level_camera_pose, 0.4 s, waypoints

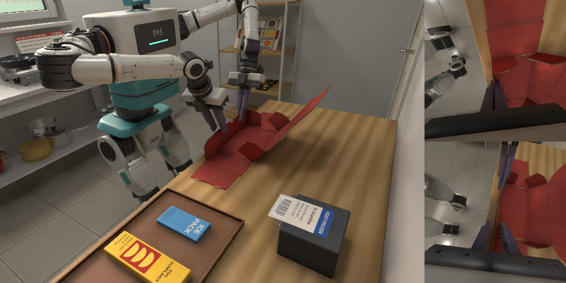R 3 400 792, 26 90 34, 85 -5 -53, 30. L 85 423 916, -20 91 -37, 84 -4 -54, 2. Base. Camera 480, -3 50 87, 100 5 0
R501600448526590534585495447030 L521606479480591463584496446002 B500500500

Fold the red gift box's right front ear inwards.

R485599438531583546594480474000 L521606479480591462584496446000
